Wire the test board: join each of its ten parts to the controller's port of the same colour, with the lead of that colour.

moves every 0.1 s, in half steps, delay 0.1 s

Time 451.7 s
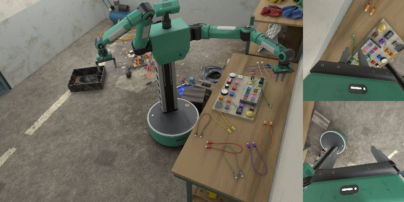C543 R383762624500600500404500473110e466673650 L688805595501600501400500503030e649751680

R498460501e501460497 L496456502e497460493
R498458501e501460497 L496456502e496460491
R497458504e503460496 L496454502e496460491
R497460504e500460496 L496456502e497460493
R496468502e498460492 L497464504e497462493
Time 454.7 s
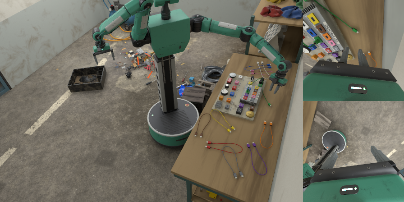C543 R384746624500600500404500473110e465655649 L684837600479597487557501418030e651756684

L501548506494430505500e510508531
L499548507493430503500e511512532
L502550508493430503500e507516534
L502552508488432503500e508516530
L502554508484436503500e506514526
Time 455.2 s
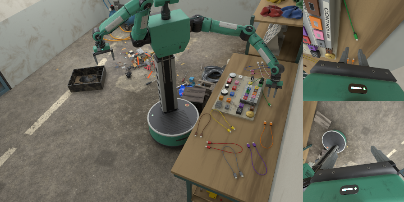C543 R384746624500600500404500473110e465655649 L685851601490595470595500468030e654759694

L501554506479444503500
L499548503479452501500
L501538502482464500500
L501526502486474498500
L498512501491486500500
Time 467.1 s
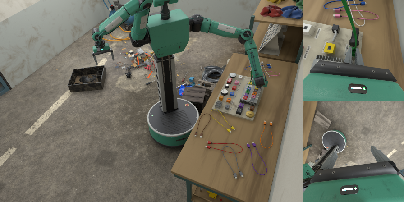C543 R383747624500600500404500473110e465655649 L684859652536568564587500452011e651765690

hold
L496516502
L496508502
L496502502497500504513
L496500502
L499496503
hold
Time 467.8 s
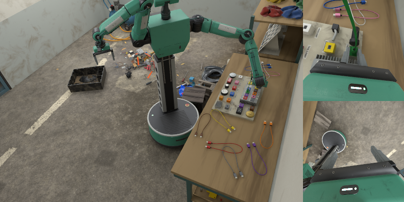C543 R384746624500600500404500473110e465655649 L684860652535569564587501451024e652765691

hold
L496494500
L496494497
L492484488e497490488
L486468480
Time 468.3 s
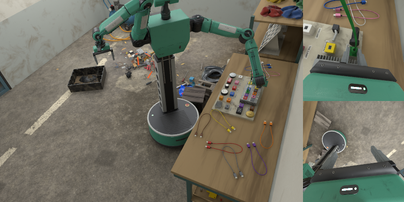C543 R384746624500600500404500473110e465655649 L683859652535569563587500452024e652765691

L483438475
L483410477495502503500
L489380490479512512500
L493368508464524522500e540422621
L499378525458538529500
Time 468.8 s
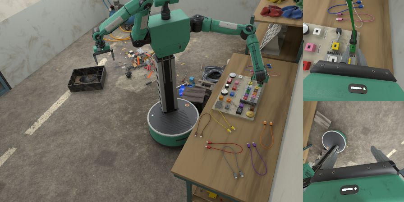C543 R384746623500600500404500473110e465655649 L680841646534574557586501448024e656755697

L504404536464548531500
L514444544475560527500
L521480548485566520503
L524500551490570516500
L525506552493572514500
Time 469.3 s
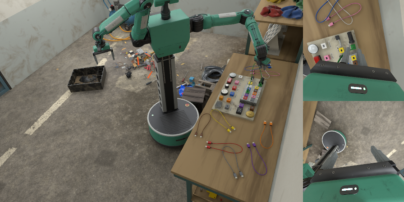C543 R384746624500600500404500473110e465655649 L683820655530594519553501415024e660745735

L526504554496572515500
L527504556499572516500
L529506555501572515500
L529506555502572514500
L529504555504572513500
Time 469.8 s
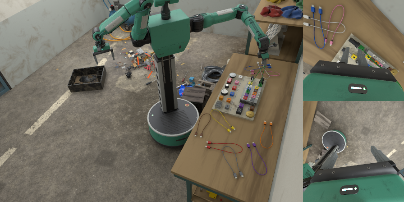C543 R384746624500600500404500473110e465655649 L691822669521598499490501401027e655743756

Re502500499 L530504554504572513500e489504528
L530504554507572514500e494506516
L532506553511572513500e495504504
L532506553511574510500
L533504551512574507500
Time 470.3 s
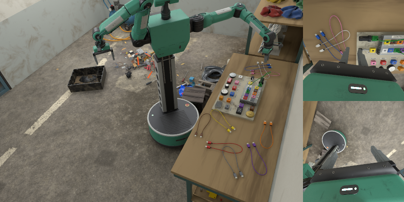C543 R384746624500600500404500473110e465655649 L699824683505600496431501427027e652744764

L531504552514572507500
L531504552516572506500
L533504551515572504500
L534506548516572501503
L534504548517572499500
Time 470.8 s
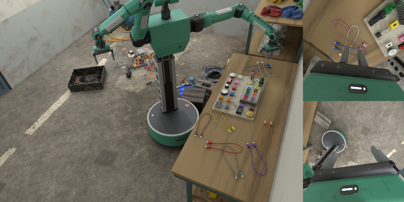C543 R384746624500600500404500473110e465655649 L709826697499600508401500485027e653743761

L534504548516572497500
L534504548515572495500
L533504546514572493500e494502516
L530504545514572491500e492502524
L532506544513572489500e488498530
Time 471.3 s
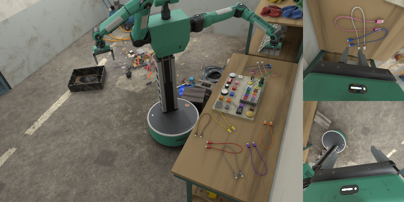C543 R384746624500600500404500473110e465655649 L719828709510597520413499549030e653743762

L531516541511572486500e489492528
L524532533511570481500e487492528
L517558525514566473500e493496517
L509582514513560467500e502498499
L503594505510552466500e510502484
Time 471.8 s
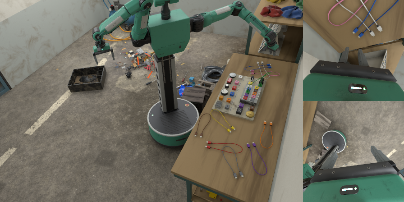C543 R384746624500600500404500473110e465655649 L726836718537591517460499592030e650742769

L497592499507544468500
L496576495502534472500
L495554498501524479500
L496528500e512504474
L496506502500504496500e507500486
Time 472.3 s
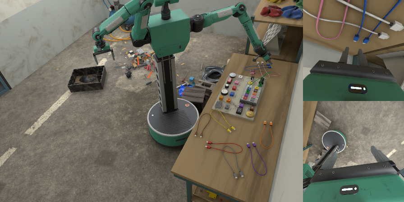C543 R384746624500600500404500473110e465655649 L727858718563578503496499600030e653743762

Le505498496
hold
hold
L500514504500504500500
L501532506500508500500
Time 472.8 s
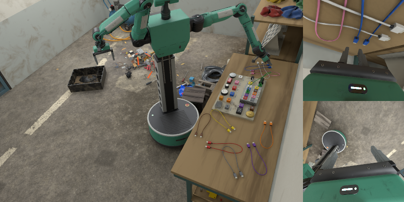C543 R384746624500600500404500473110e465655649 L726859718564577502498499600030e654743761

L501540506500510500500
L500538504500508500500
L499532503
L497522504
L496510502
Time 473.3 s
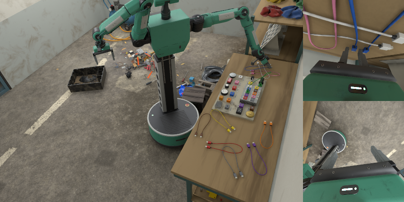C543 R384746624500600500404500473110e465655649 L727869719564577498505499600030e656746753

hold
hold
L498502501501500502470
hold
hold
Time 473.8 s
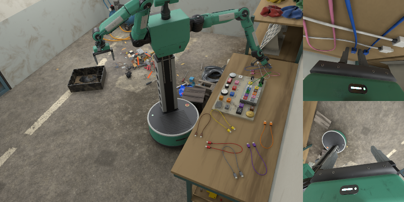C543 R383746624500600500404500473110e465655649 L727870719564577498505499600018e657747751

hold
L498500505500500500500
hold
hold
hold
L498494505501498502500
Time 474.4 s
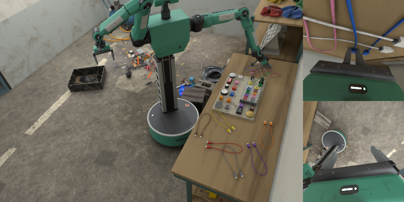C543 R384746624500600500404500473110e465655649 L727870719564577498505499600015e657747751

L498482505499496503500
L496462502498490505500
L491442504499484507500
L484422508500476513500
L476404514498468519500
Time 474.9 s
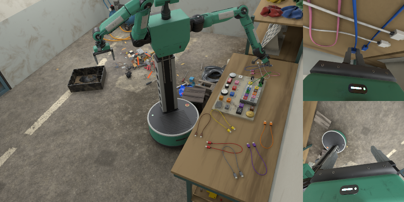C543 R384746624500600500404500473110e465655649 L727863720561579502498499600015e655744758

L466392516494458525500
L457384521492450530500
L450380521489444532500
L445380524485440534500
L443384525480438532500
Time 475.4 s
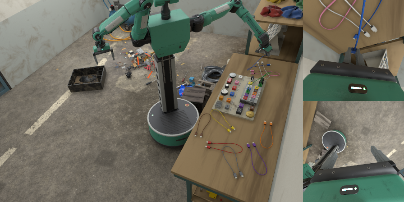C543 R384746624500600500404500473110e465655649 L718835724538591517459500591015e646736776

L445386524477436531500e462494551
L447388523475436527500e463504549
L452388521472436525500
L459386517469438519500
L467382514468438516500
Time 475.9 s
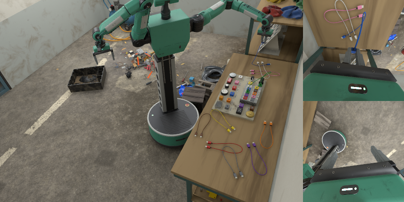C543 R384746624500600500404500473110e465655649 L704805729505600507416500555015e636734790

L475376508466438512500
L484374503462438509500e464512535
L493380495462438505500e471512527
L502390481462438500500e480510518
L514412464465438497500e489512510
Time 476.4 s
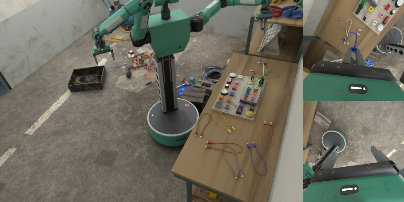C543 R384746624500600500404500473110e465655649 L699774730500597475400501501015e625735800

L524434449463438493500
L537460429464438486500
L545482414466438481500
L555502401467438478500
L557514397471440476500e535500470
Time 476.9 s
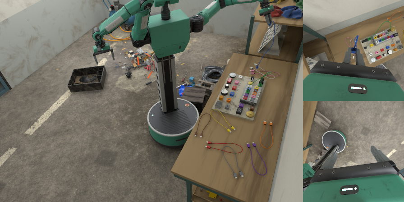C543 R384746624500600500404500473110e466656649 L707759715530584454415501447015e624738801

L554518403477448475500
L544520417483456477500
L528536438487466482500
L512554455491476486500
L492578475496488491500e515510484
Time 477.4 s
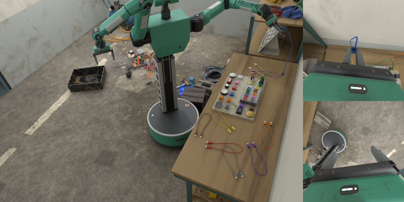C543 R384746624500600500404500473110e465655649 L720765691564566460447500415015e634736792

L476594487e507514492
L459600484e504514498
L441594470e513514485
L424576452e520518477
L412552440
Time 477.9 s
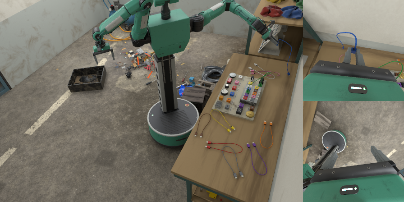C543 R384746624500600500404500473110e465655649 L712789685569562462451501413015e637740789

L406538432
L403532431
L403528431
L405530430
L405530430
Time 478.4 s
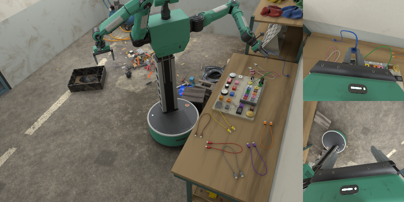C543 R384746624500600500404500473110e465655649 L688800667569562462451501413015e645742778

L405530430
L405530430
L406534432
L413550438
L426570447
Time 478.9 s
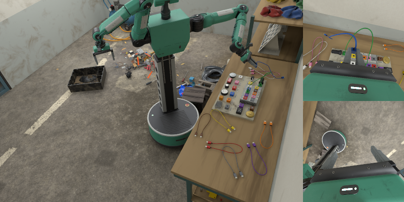C543 R384746624500600500404500473110e465655649 L664809648569562462451501413015e657744751

L450592464e515524391
L471606481
L486602493
L492592502501500502500
L497570504
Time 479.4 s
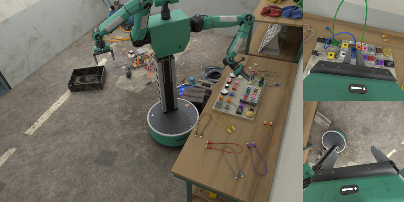C543 R384746624500600500404500473110e465655649 L652834639569562462451501413015e660751725

L499550503
L498526501
L496508502
hold
hold
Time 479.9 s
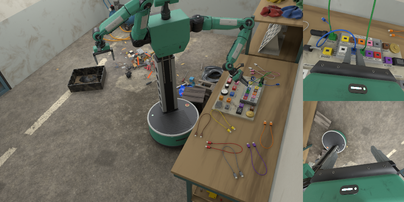C543 R384746624500600500404500473110e465655649 L652846640568562462451500413015e659756720

L501512502
L503524501
L510520497e499502483
L514508493e499498489
L514498491
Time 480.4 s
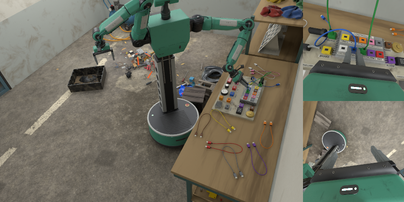C543 R384746624500600500404500473110e465655649 L653850640568562462451501413015e659757718

L509498496
hold
L500500500
L498508501
L496512502
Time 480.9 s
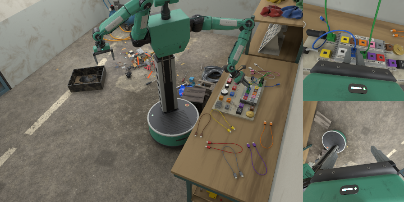C543 R384746624500600500404500473110e465655649 L655850638568562462451501413015e659757718

L496508502
hold
L499506503
hold
hold
